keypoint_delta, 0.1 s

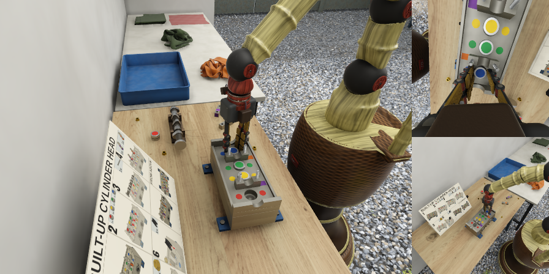R 95 547 628, 0 100 0, -90 0 -44, 34. Base. Camera 659, 1 63 78, 100 -1 0

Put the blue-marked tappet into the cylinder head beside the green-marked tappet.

R500500500511499506490499496 B500500500
